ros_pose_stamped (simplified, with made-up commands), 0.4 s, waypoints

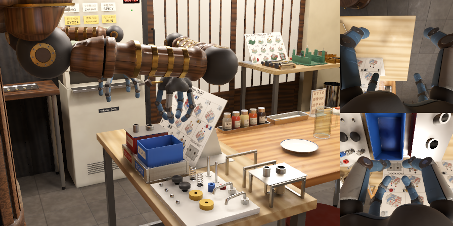R 585 120 189, -2 0 -100, 71 71 -2, 50, tips 0 -34 179, 35 0 179, 0 35 179, -35 0 179. L 498 570 195, 1 -1 -100, -70 71 -1, 176, tips 0 98 179, 97 0 179, 0 -98 179, -98 0 179. Base. Camera -26 -1191 639, 39 87 -29, 91 -42 -2
right_pose: {position: {x: 0.5850, y: 0.1204, z: 0.1890}, orientation: {x: -0.382, y: -0.924, z: 0.004, w: 0.011}}
right_gripper: {position: 0.0502}
right_thumb: {thumb_x: 0.0000, thumb_y: -0.0345, thumb_z: 0.1791}
right_index: {index_x: 0.0347, index_y: -0.0001, index_z: 0.1788}
right_middle: {middle_x: 0.0003, middle_y: 0.0353, middle_z: 0.1790}
right_ring: {ring_x: -0.0348, ring_y: -0.0002, ring_z: 0.1790}
left_pose: {position: {x: 0.4983, y: 0.5698, z: 0.1946}, orientation: {x: -0.378, y: 0.926, z: -0.008, w: 0.000}}
left_gripper: {position: 0.1759}
left_thumb: {thumb_x: 0.0000, thumb_y: 0.0980, thumb_z: 0.1790}
left_index: {index_x: 0.0975, index_y: -0.0002, index_z: 0.1788}
left_middle: {middle_x: 0.0000, middle_y: -0.0975, middle_z: 0.1790}
left_ring: {ring_x: -0.0979, ring_y: 0.0000, ring_z: 0.1787}
base: {forward: 0.0000, left: 0.0000, turn_left: 0.000}

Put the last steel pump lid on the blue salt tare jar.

right_pose: {position: {x: 0.6575, y: -0.0050, z: 0.1804}, orientation: {x: -0.382, y: -0.924, z: 0.004, w: 0.005}}
right_gripper: {position: 0.0506}
right_thumb: {thumb_x: 0.0000, thumb_y: -0.0346, thumb_z: 0.1791}
right_index: {index_x: 0.0348, index_y: -0.0001, index_z: 0.1790}
right_middle: {middle_x: 0.0004, middle_y: 0.0352, middle_z: 0.1790}
right_ring: {ring_x: -0.0350, ring_y: -0.0002, ring_z: 0.1790}
left_pose: {position: {x: 0.4981, y: 0.5699, z: 0.1943}, orientation: {x: -0.378, y: 0.926, z: -0.008, w: 0.000}}
left_gripper: {position: 0.1761}
left_thumb: {thumb_x: 0.0000, thumb_y: 0.0983, thumb_z: 0.1792}
left_index: {index_x: 0.0975, index_y: -0.0001, index_z: 0.1788}
left_middle: {middle_x: 0.0008, middle_y: -0.0984, middle_z: 0.1794}
left_ring: {ring_x: -0.0981, ring_y: 0.0007, ring_z: 0.1786}
